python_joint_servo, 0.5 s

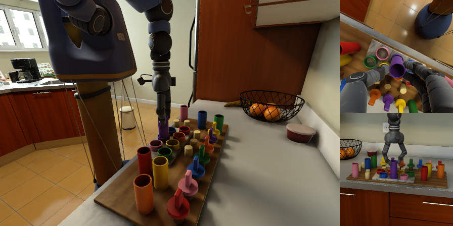R joints -30 115 5 128 -56 1 42, 501 -527 128, 0 -1 -100, -9 100 -1, 31, tips 0 -27 176, 15 27 178, -15 26 178. Torso joints 845. Base. Camera 616 -1074 365, -15 92 -37, 99 15 -2
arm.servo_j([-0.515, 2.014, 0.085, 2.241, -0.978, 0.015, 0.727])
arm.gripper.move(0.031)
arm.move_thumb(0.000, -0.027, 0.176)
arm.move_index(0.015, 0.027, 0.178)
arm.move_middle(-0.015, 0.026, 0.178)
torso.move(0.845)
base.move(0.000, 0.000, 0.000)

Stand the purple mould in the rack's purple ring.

arm.servo_j([-0.548, 2.012, 0.092, 2.235, -0.961, -0.004, 0.724])
arm.gripper.move(0.016)
arm.move_thumb(0.000, -0.019, 0.174)
arm.move_index(0.015, 0.019, 0.176)
arm.move_middle(-0.015, 0.019, 0.176)
